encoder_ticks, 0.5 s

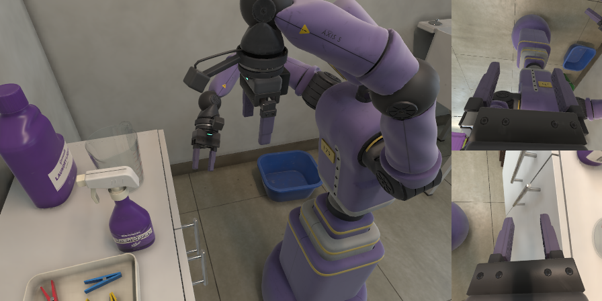R joints 127 57 -128 107 -39 28 -87, 433 -95 843, 29 73 -62, 91 -1 42, 34. L joints 166 7 -141 52 158 -111 26, 374 98 1106, 0 0 -100, 0 -100 0, 68. Torso joints 196. Camera 524 456 1381, -20 -73 -66, -96 26 0
3489,2694,592,3265,1606,2370,1062,34,3941,2131,441,2636,3844,786,2344,68,196

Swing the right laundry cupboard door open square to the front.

3194,2659,674,3312,1675,1979,1117,34,3941,2130,441,2634,3844,784,2344,68,196
